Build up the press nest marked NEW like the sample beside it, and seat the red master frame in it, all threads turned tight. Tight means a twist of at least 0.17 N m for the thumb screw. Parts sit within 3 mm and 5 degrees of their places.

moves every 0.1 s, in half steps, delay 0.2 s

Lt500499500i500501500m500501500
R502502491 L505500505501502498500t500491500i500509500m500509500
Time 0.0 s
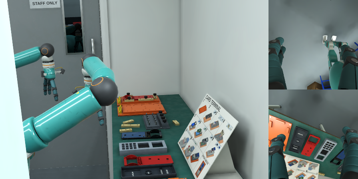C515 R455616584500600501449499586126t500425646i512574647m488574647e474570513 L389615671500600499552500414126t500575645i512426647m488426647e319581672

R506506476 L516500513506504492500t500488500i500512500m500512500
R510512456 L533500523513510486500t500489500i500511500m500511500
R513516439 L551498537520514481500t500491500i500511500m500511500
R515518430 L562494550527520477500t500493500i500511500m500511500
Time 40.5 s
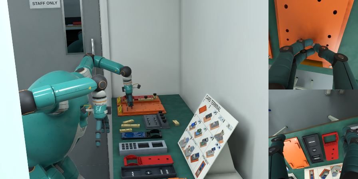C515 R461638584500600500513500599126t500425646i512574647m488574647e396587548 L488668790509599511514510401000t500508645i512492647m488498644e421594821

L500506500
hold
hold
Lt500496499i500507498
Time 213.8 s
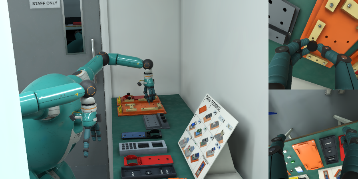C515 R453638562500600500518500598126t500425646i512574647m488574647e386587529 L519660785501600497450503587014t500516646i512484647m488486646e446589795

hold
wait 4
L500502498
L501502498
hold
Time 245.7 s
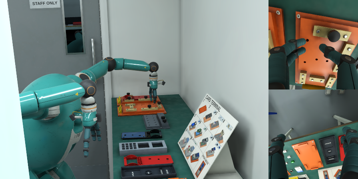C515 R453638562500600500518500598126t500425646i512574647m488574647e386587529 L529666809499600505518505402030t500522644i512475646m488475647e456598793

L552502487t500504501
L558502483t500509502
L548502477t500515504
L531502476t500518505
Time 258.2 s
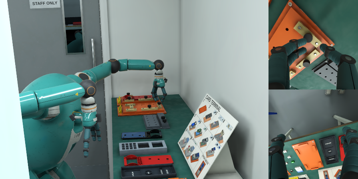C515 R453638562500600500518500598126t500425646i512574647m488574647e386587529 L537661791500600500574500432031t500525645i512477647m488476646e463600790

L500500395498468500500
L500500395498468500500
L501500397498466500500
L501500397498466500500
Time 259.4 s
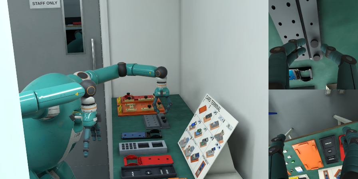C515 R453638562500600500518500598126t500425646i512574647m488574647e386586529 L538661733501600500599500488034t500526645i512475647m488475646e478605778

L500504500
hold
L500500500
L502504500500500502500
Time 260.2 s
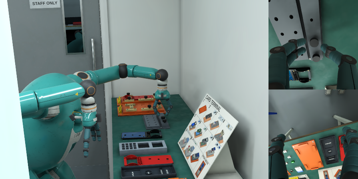C515 R453638562500600500518500598126t500425646i512574647m488574647e386586529 L538665731500600500599500489034t500526645i512475647m488475646e479607777

L500510500500500500500
hold
L500500500
hold
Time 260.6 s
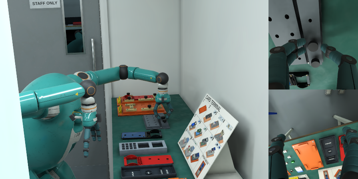C515 R453638562500600500518500598126t500425646i512574647m488574647e386586529 L538670731500600501600500490034t500526645i512475647m488475646e479609777

Lt500495500i500505500m500505500
hold
Lt500495500i500505500
Lt500495500i500506500m500505500
Lt500495500i500505500m500505500
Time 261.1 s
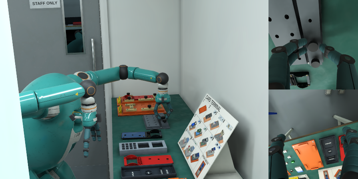C515 R453638562500600500518500598126t500425646i512574647m488574647e386586529 L538670731500600500599500490026t500522645i512479647m488479646e479609777

Lt500495500i500505500
Lt500499500i500506500m500505500
Lt500501500i500501500m500505500
Li500500499m500505500
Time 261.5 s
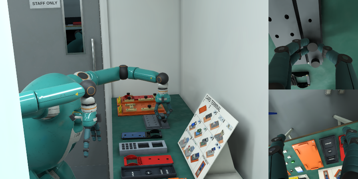C515 R453638562500600500518500598126t500425646i512574647m488574647e386586529 L538670731500600500599500490017t500518646i512483647m488484647e479609777

Lt500497499i500503499m500501500
Lt500492497i500506498m500502499
Lt500491497i500507498
L500492500t500491497i500507498m500504498
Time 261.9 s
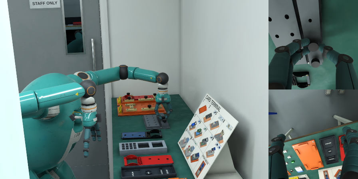C515 R453638562500600500518500598126t500425646i512574647m488574647e386586529 L538670731500600500599500490017t500519646i512484647m488486647e479609777

L500476500i500508498m500505498
L497458503500498500500
L494442510500494500500t500492497
L486442524500482500500i500508497
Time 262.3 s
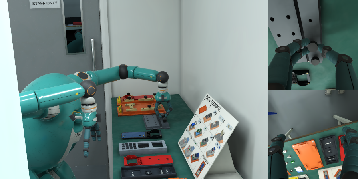C515 R453638562500600500518500598126t500425646i512574647m488574647e386586529 L538666732500600500600500490015t500517645i512485647m488486647e479608777

L472464544500466500500t500491497m500506498
L461484559500452500500i500509497
L454494572499444502500
L451498576499440502500
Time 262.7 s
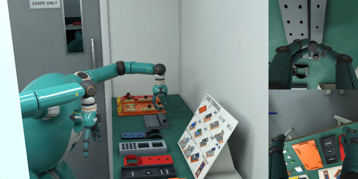C515 R453638562500600500518499598126t500425646i512574647m488574647e386586529 L534657738500600500600500509015t500517645i512485647m488486647e475603781

L449500577500438502500
L449500577500438502500t500490497
L450500579499438502500
L450500579498438500500i500510496m500507497
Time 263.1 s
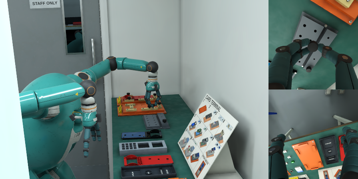C515 R453638562500600500518499598126t500425646i512574647m488574647e386586529 L522656757499600500582501557015t500517645i512485647m488486647e457595792

L449500577500440500500
L449500577500440502500t500490496
L451500576500440502500e437468506
L451500576498438500500m500506498
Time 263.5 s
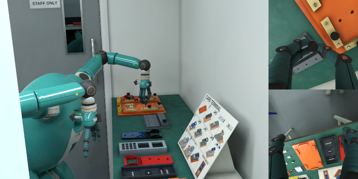C515 R453638562500600500518499598126t500425646i512574647m488574647e386586529 L512656772499600499553501585015t500517646i512485647m488486646e445587795

L451500576498438500500
L450500579500440502500
L449500577500440502500
L451500576500440500500
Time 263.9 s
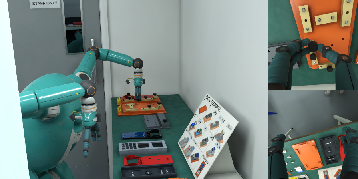C515 R453638562500600500518499598126t500425646i512574647m488574647e386587529 L501656788500600497510503600015t500517646i512485647m488486646e431580796

L455500573500442500500
L459502564500448500500e469488493
L466508552500460500500
L478516535500472500500
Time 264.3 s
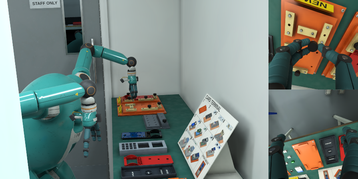C515 R453638562500600500518500598126t500425646i512574647m488574647e386587529 L491656804501600497466503594015t500517646i512485647m488486646e422574794

L488522518500486500500
L497520505
L500512500
hold
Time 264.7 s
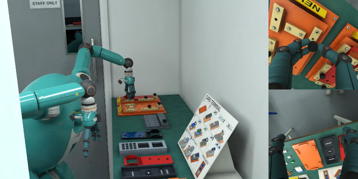C515 R453638562500600500518500598126t500425646i512574647m488574647e386587529 L487660811502600497450503586015t500517646i512485647m488486646e420573793

hold
hold
L502504500
L501510498500498500500
L501512498
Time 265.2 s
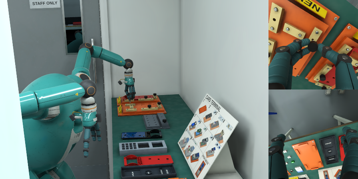C515 R453638562500600500518500598126t500425646i512574647m488574647e386587529 L487661811501600497450503587015t500517646i512485647m488486646e420574793

L500510500
L500510500
L500512500
L500514500
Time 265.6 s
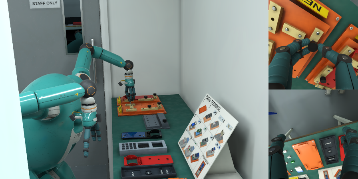C515 R453638562500600500518500598126t500425646i512574647m488574647e386587529 L487663811501600497449503586015t500517646i512485647m488486646e421574794

L500512500
L500512498502500501500
L500510498507508502500
L502506500504550501500
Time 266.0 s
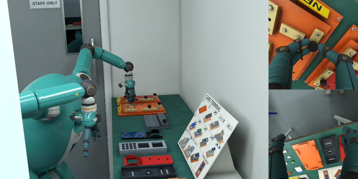C515 R453638562500600500518500598126t500425646i512574647m488574647e386587529 L487666811501600497449503586015t500517646i512485647m488486646e422575794

L502504501502592501500e498512507
L502504501500614500500
L502504501500618500500
L502502501500620500500
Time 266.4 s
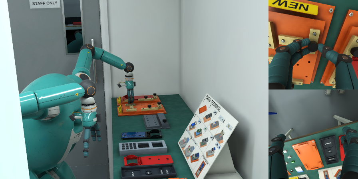C515 R453638562500600500518499598126t500425646i512574647m488574647e386587529 L487667810500600500492500600014t500517645i512485647m488487646e422576795

L502502501502620500500i500511496e496514507
L502504501502618500500
L502502501500618500500
L502502501500620500500
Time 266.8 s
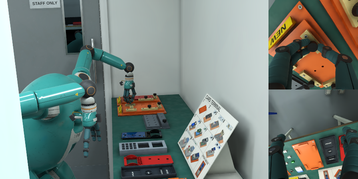C515 R453638562500600500518499598126t500425646i512574647m488574647e386587529 L487667810500600500578500562014t500517645i512485647m488486646e421578796

L504502501500620500500e495512505
L502502501502618500500
L502502501501618498500
L502502501500618498500
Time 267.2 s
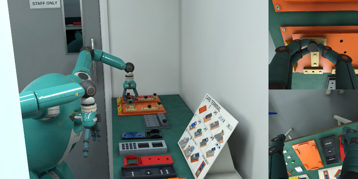C515 R453638562500600500518499598126t500425646i512574647m488574647e386587529 L487667810499600500600501490014t500517645i512485647m488486646e421579796

L502502501500618500500e497512505
L502502501500620500500
L502502501500612500500
L504502501500570500500
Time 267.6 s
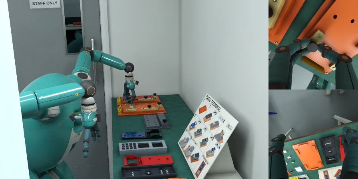C515 R453638562500600500518499598126t500425646i512574647m488574647e386587529 L487667810499600500557500418014t500517645i512485647m488486646e420581797

L504502501500526498500
L504502501500506498500
hold
Lt500492497i500508497m500505498
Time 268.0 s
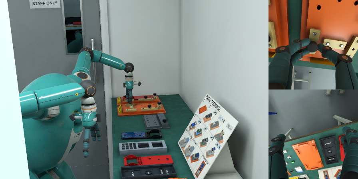C515 R453638562500600500518500598126t500425646i512574647m488574647e386587529 L487667810500600500518500402014t500517645i512485646m488486646e419581797

L504500501t500497499i500503499m500502499
L502500501t500501500i500499500m500499500
L500498502t500502500i500498500m500498500
L498498509502500500500t500503500i500497500m500496500
L493498529506500500500t500504500i500496500m500495500e494504501
L487496547511500501500t500507499i500492500m500491500
L473498540t500503499
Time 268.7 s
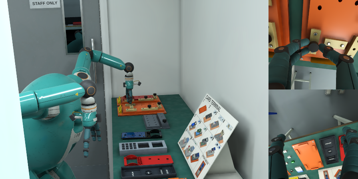C515 R453638562500600500518500598126t500425646i512574647m488574647e386587529 L487667811500600501518501402022t500522646i512483647m488483646e419581797

L459502527t500495498
L458502521502500501500t500488498
L470502520t500486497
L495502512t500492499
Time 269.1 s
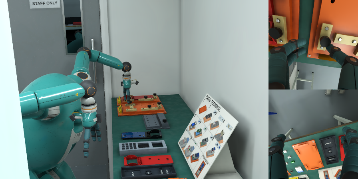C515 R453638561500600500518499598126t500425646i512574647m488574647e386587529 L481666816499600505518505402043t500536646i512476647m488476646e415581797

L516504504t500497500
L533504494t500500501
L542504487
L554502486t500504501
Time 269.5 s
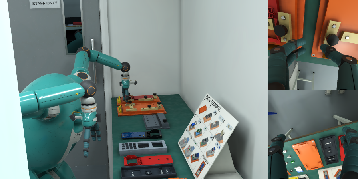C515 R453638562500600500518500598126t500425646i512574647m488574647e386587529 L481667819499600505518505402032t500524645i512475647m488475646e415580797

L562500484t500510503
L552500478t500516505
L529500478t500519506
L503498489t500509502
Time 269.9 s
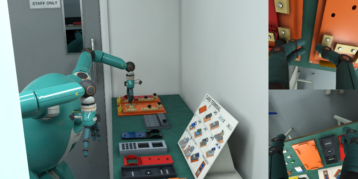C515 R453638562500600500518500598126t500425646i512574647m488574647e386587529 L490667818499600505517505402024t500516643i512475647m488475646e422582798

L483498498t500500499e482502501
L467500506t500496499
L457500511
L448500513
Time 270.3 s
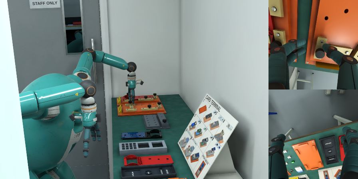C515 R453638562500600500518500598126t500425646i512574647m488574647e386587529 L490666815499600505518505402037t500529646i512475647m488475646e423583798

L442502515t500491498
L450502521t500484497
L471502522t500482497
L497504511t500493499
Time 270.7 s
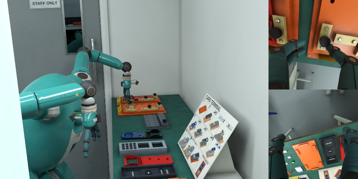C515 R453638561500600501518499598126t500425646i512574647m488574647e386587529 L481666816499600505518505402041t500534647i512475647m488475646e416581797

L517502502t500501501
L533502494
L542504487
L552502487t500504501
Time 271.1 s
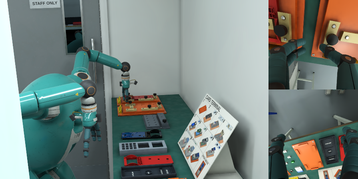C515 R453638562500600500518500598126t500425646i512574647m488574647e386587529 L481667819499600505518505402031t500523645i512475647m488475646e414580797

L561502487t500510502
L551502481t500517504
L529500478t500519505
L503498489t500510502
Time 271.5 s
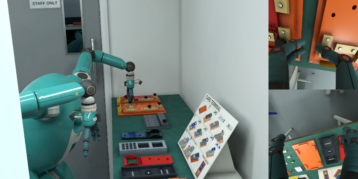C515 R453638562500600500518500598126t500425646i512574647m488574647e386587529 L490667818499600505517505402024t500516643i512475647m488475646e422582797

L483498496t500499500
L467500506e469496500
L458500513t500496499e461496500
L450500513t500495499
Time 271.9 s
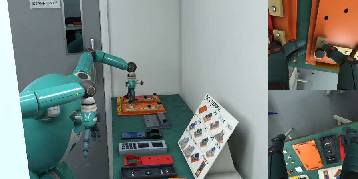C515 R453638562500600500518500598126t500425646i512574647m488574647e386587529 L489666815500600505518505402038t500530646i512475647m488475646e421582797

L442502515t500490498
L452502521t500484498
L470502520t500482497
L486502510t500494499
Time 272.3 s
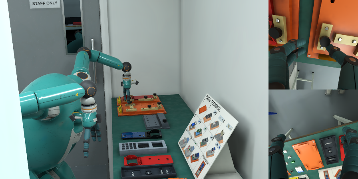C515 R453638561500600501518499598126t500425646i512574647m488574647e386587529 L481666816499600505518505402041t500533646i512475647m488475646e416581797

Lt500501500
L500498500t500504501
hold
L502500500
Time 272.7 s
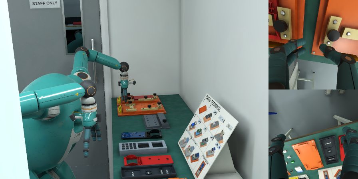C515 R453638562500600500518500598126t500425646i512574647m488574647e386587529 L478667818499600505518505402031t500523645i512475647m488475646e412580796

L510502499
L520502499
L533502494
L542504487
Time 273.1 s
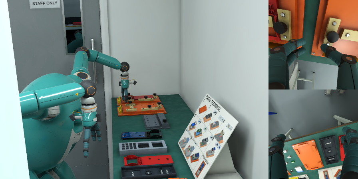C515 R453638562500600500518500598126t500425646i512574647m488574647e386587529 L479667818499600505518505402033t500526645i512475647m488475646e413580796

L554502486
L563500486t500509502
L555500480t500516504
L532502479t500519505
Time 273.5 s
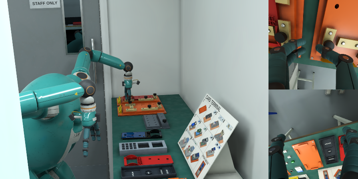C515 R452638562501600500518500598126t500425646i512574647m488574647e386587529 L486666818499600506518506402020t500513641i512475647m488475646e419581797

L503498489t500511503
L481498497t500501500
L467500506t500496499e467494498
L458500513e460496498
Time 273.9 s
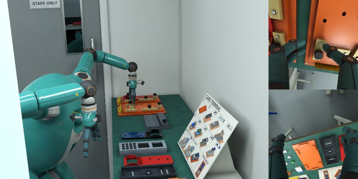C515 R453638562500600500518500598126t500425646i512574647m488574647e386587529 L492666815499600505517505402039t500531646i512475647m488475646e425583798

L452500512t500495499e458494496
L443500512t500490499
L451502519502500501500t500485498
L472502520t500483497
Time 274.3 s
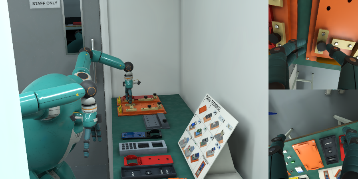C515 R453638561500600501518499598126t500425646i512574647m488574647e386587529 L484666815499600504518505402046t500538647i512475647m488475646e418581797

L497502511t500494499
L517502504t500501500
L533504494t500504501
L542504487
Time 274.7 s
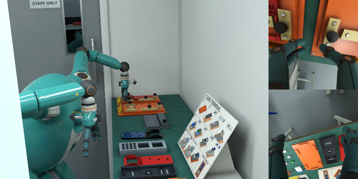C515 R453638562500600500518500598126t500425646i512574647m488574647e386587529 L480667818499600505518505402030t500523645i512475647m488475646e414580797

L552502487t500505501
L561500487t500510503
L553500480t500516505
L532500479t500520505
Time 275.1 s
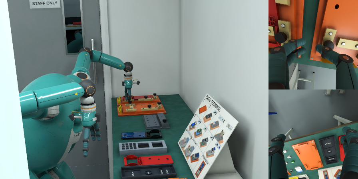C515 R453638562500600500518500598126t500425646i512574647m488574647e386587529 L488666818499600506518506402021t500513641i512475647m488475646e421582798

L503498489t500511502
L483498496t500501500
L468500506t500496499
L463500507e465496499
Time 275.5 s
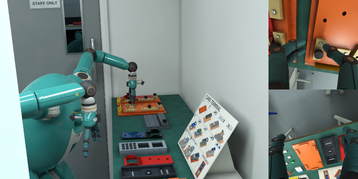C515 R453638562500600500518500598126t500425646i512574647m488574647e386587529 L491666815499600506518506402039t500531646i512475647m488475646e423582797

L474502486494500500500t500495499
L487504466490492501500t500491499
L499504473491452498500t500490499
L503502489498406499500t500496499
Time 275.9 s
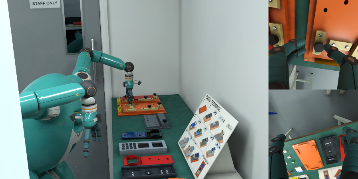C515 R453638562500600500518500598126t500425646i512574647m488574647e386587529 L486667811500600502520502402036t500528646i512475647m488475646e418582797

L501500498500384500500t500499500e504494499
L501500498498382500500t500502500
L500500500498382499500
L500500500500380500500e503494497
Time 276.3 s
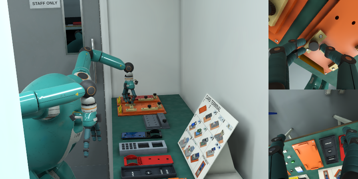C515 R453638562500600500518500598126t500425646i512574647m488574647e386587529 L487667810500600500576500435032t500524645i512475647m488475646e419580797

L500500500500380500500
L500500500500380500500
L500500500500380500500
L500500500500380500500e503496497
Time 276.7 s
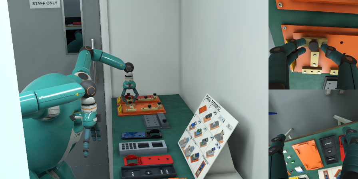C515 R453638562500600500518500598126t500425646i512574647m488574647e386587529 L487667810500600500598500518034t500526645i512475647m488475646e420579796

L500500500500380500500
L500500500500380500500t500497500i500503500m500503500
L500500500500380500500m500501500
L500502500500380500500m500502500e503494497
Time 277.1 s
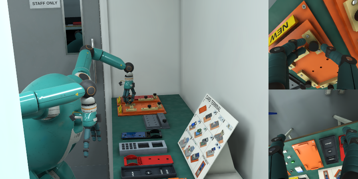C515 R453638562500600500518500598126t500425646i512574647m488574647e386587529 L487667810500600500547500588034t500526645i512475647m488475646e421577795

L500502500500382500500t500497499i500502499m500502500
L500502500500390500500t500493498i500505498m500505499
L500502500500430500500t500500501i500500501m500501500
L500500500500474498500t500502501i500499501
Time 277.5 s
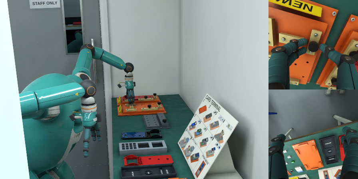C515 R453638562500600500518500598126t500425646i512574647m488574647e386587529 L487667810500600500462500593027t500522645i512479646m488478646e422575794

hold
L500500500500500500500m500499501
hold
Lt500496500i500505500m500503501
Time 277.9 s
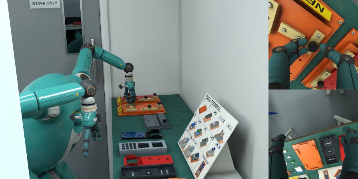C515 R453638562500600500518500598126t500425646i512574647m488574647e386587529 L487667810501600500444500583027t500523646i512479647m488479646e423574794

Lt500495500m500505500
Lt500495500i500505500m500506500
Lt500499500i500506500m500506500
Li500505500m500506500
